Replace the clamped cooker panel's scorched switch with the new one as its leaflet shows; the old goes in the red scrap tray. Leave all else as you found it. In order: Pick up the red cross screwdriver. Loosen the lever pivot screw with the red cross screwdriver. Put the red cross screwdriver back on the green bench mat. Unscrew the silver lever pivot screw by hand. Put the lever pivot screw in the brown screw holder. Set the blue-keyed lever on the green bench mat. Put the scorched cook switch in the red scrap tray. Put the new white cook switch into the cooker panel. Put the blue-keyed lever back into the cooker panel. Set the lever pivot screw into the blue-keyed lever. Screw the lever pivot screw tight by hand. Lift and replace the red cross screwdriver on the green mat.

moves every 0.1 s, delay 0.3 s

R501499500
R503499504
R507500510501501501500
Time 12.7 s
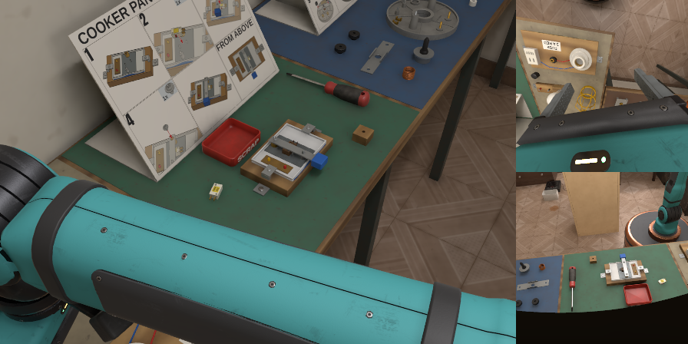C546 R450642319500600500477500403110

R513502523502502502500
R521504537503503502500
R527506552504504503500
R533507562504505503500
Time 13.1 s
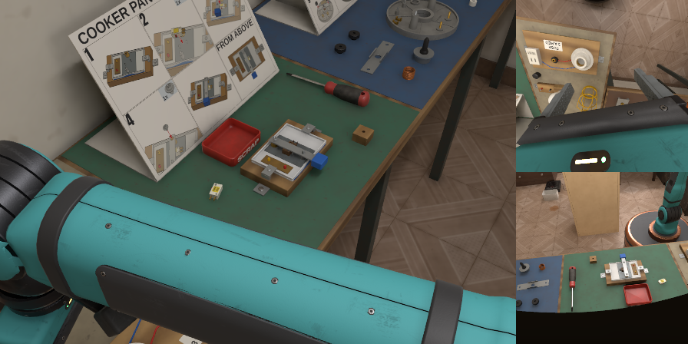C546 R452642322499600501476501403110

R536508567505506504500
R538508570505506504500
R538508570506506504500
R538508571506506504500
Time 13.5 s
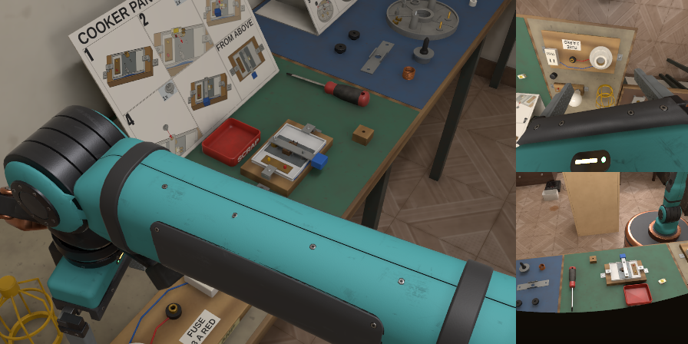C546 R462645341496600504471503404110

R537508570506506504500
R537508571506506504500
R538508570506506504500
R538508571506506504500
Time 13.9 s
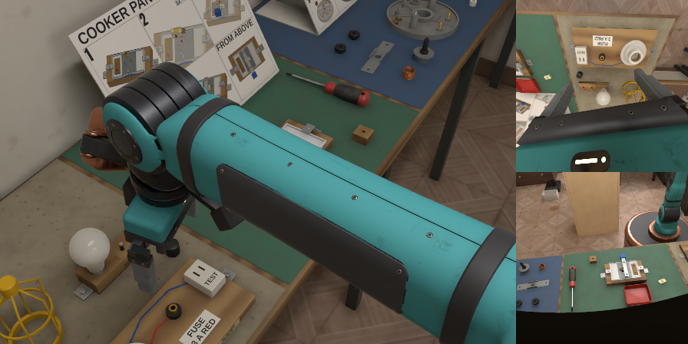C546 R473647362492599510464506407110

R538509570506506504500
R537511570505505504490
R537514569505505505500
R536518568505505505483
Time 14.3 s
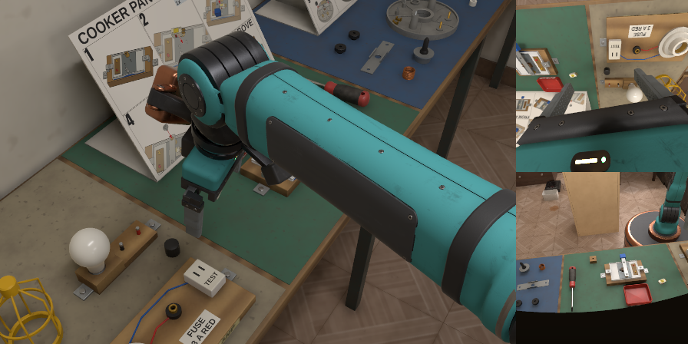C546 R487651389487598516457510410110

R536520567505506505500
R536522567505506504492
R536523567505506504500
R536524567505505504492
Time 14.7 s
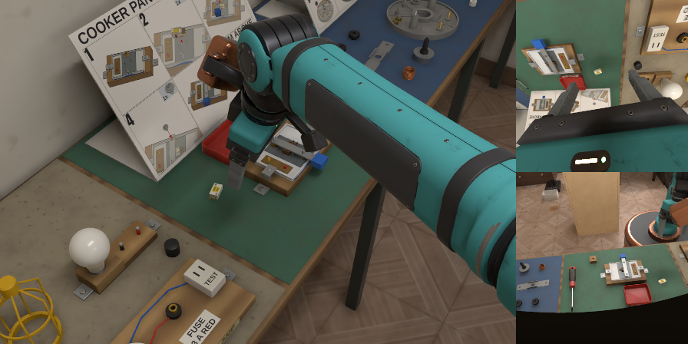C546 R499657411483596522451511413091

R534523564505505505500
R532521559504505505500
R526517549504504504500
R519512536503503502500
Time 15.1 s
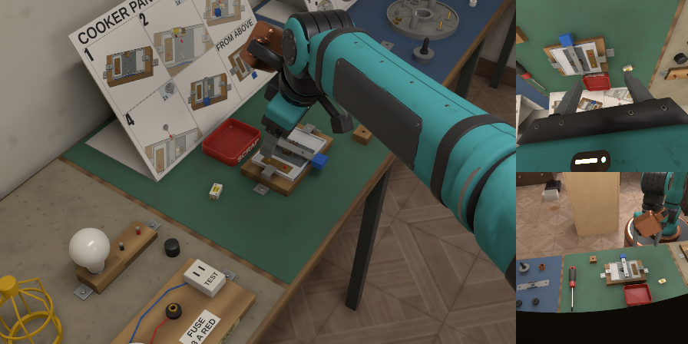C546 R511665434479594527445512417075

R512506522502502501500
R506503510
hold
hold
